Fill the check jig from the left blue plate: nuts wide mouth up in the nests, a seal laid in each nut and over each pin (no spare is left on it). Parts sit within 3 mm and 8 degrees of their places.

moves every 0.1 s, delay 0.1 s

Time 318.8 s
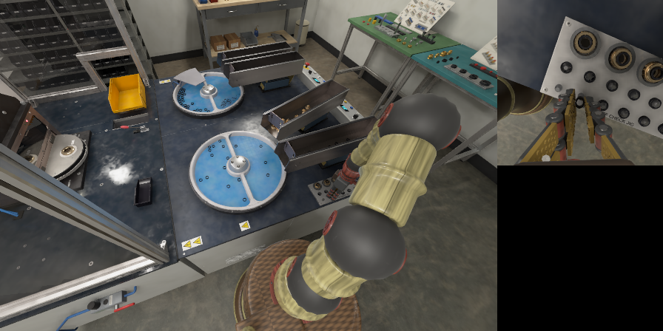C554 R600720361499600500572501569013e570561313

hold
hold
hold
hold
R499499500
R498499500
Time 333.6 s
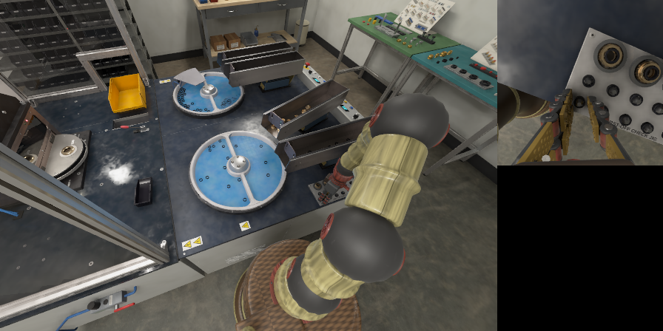C554 R591723358500600500572500569022e567562314

hold
hold
R499484499
R501470500501499500540
R507468504503498503500
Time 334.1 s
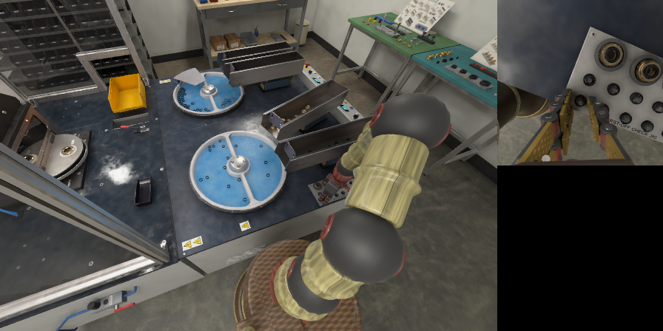C554 R591721358500600500572500569022e566560313

R515476508504496507500
R523486514506493510500
R529494518508492512500
R530498519508491513500
R530498518509491513500
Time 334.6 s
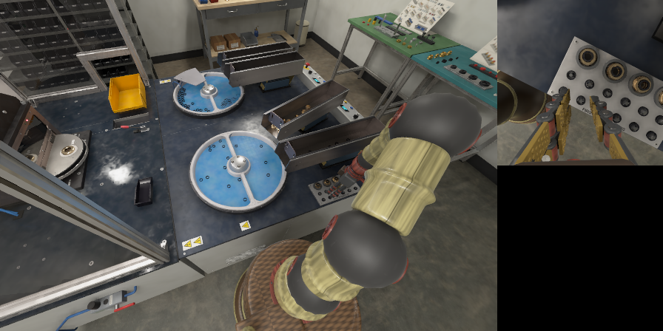C554 R601710364486599509565503576033e573558308

R529497517509491513500
R529496517509491513500
R529497518509492513500
R529498518509492513500
R529498517509492512500
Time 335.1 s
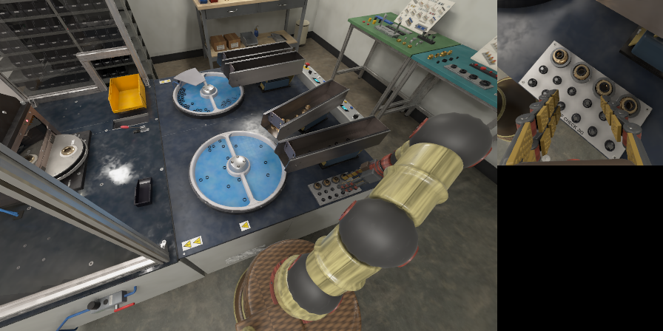C554 R617710374459589519550505587062e592572312

R529498517509492512500
R527499516508493511500
R524503515507495509500
R521507514504497505500
R517509512
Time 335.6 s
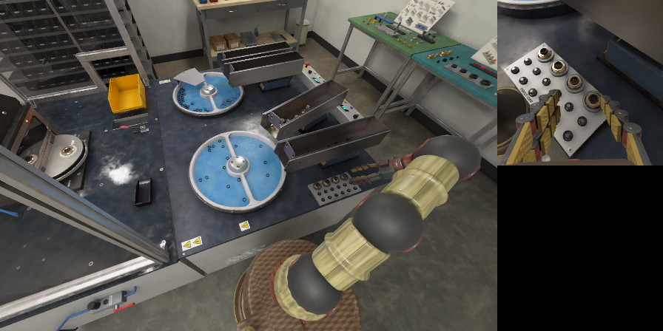C554 R632710384438575524536501593062e609592317

R509505507
hold
R499498499
hold
R499499499500501499477
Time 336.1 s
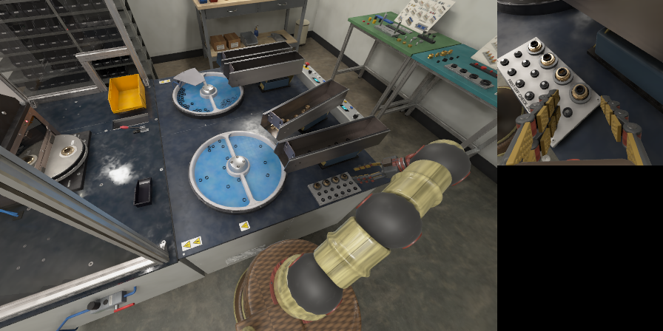C554 R637713387437574524535500594062e613600319

R498499500498504497500
R496498500495508495500
R494498501493511493500
R493498501492513491500
R493498501491513491500
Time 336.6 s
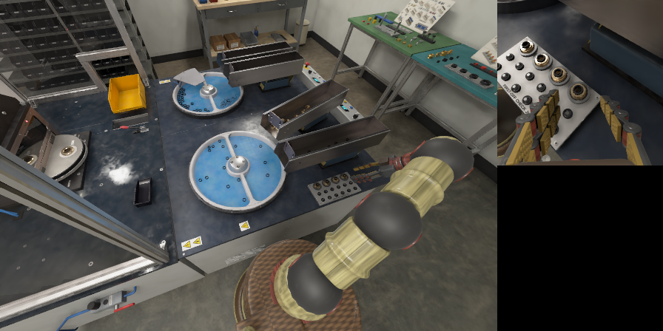C554 R636713388445579525545503589061e609593318

R493498501490513491500
R494499502490514491500
R493499502491514491500
R493498501491513491500
R493497501491513491500
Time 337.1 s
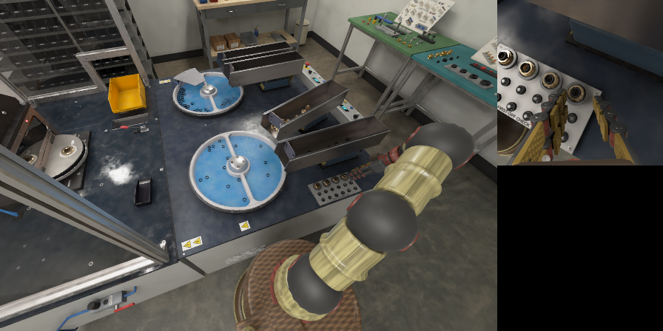C554 R633714389465591522568508573039e598582319

R493498501491514491500
R493498501491514491500
R494498501491513491500
R494498500491513491500
R496499500491514491500
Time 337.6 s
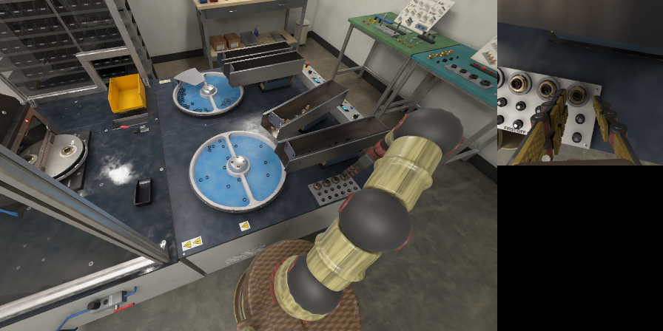C554 R630714391485598512585506551039e589575322

R496500500491513491500
R495505500494509493500
R494510500497505496500
R496508499
R499501500499501500500
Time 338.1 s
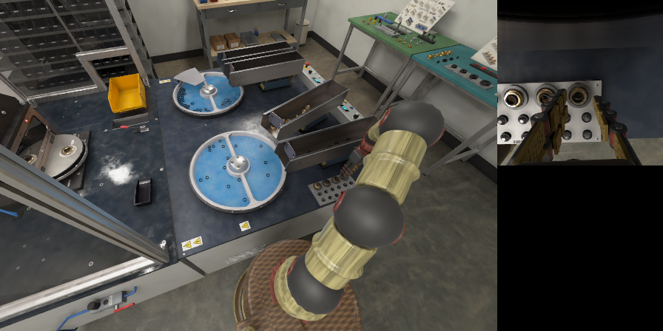C554 R627717391500600501594500533039e583575327

hold
hold
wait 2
R499498498
hold
R499498498
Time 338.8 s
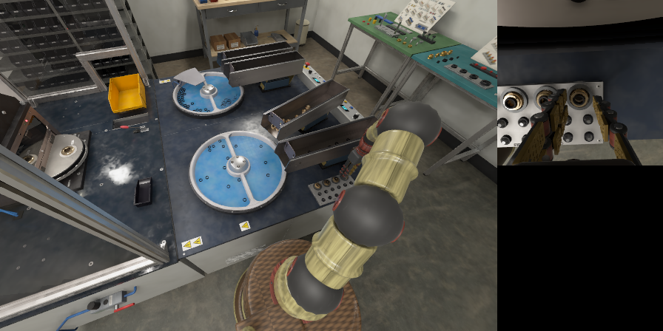C554 R627717391500600500595500533039e583576328

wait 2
R499502499
R499506499
R499508499
R499506499
R499502499
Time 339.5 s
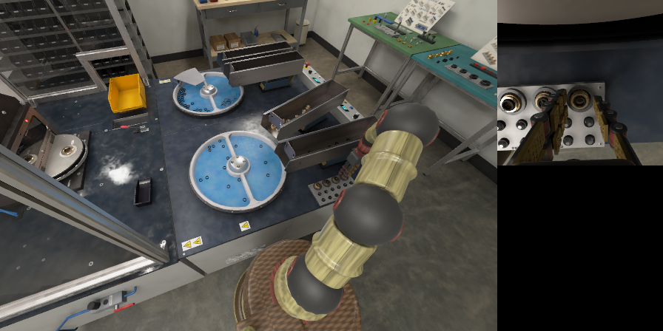C554 R627720391500600500595500533039e584578329

R500499499
R500498499501500500484
hold
hold
hold
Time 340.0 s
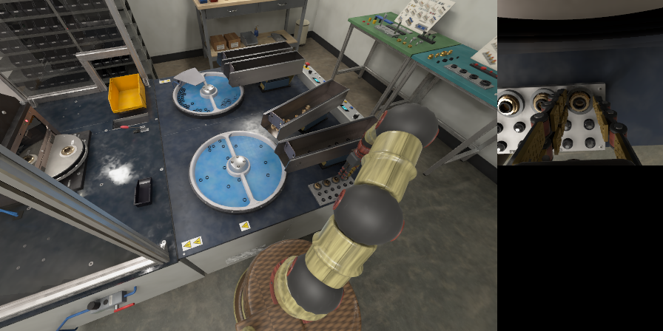C554 R627721391500600500595500533039e584578329

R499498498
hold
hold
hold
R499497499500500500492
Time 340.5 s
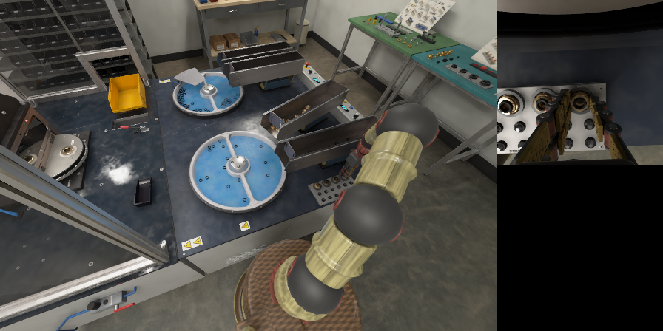C554 R627721391500600500595500533029e584578329

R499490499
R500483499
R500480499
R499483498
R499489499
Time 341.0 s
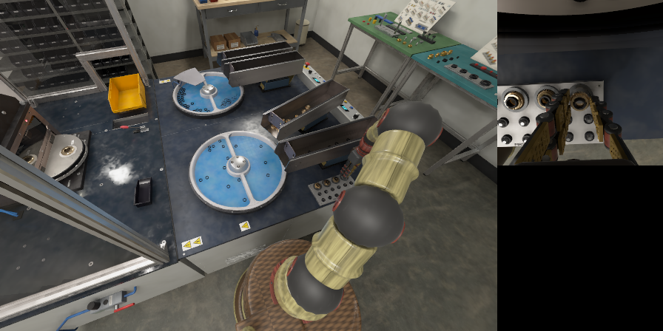C554 R627716391500600500595500533030e583575327

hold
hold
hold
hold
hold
